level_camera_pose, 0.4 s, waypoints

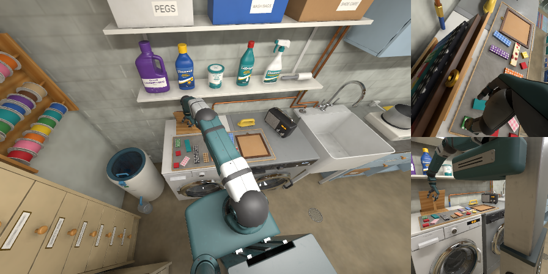R -149 784 726, -59 80 14, 78 60 -19, 31, tips 15 16 124, 15 79 126, 7 44 74. Base. Camera 958, 0 79 61, 100 0 0
R463696432441580514578560481031t500500500i500500500m500500500 B500500500

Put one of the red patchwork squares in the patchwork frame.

R459701400435576501574563522029t500501500i500499500
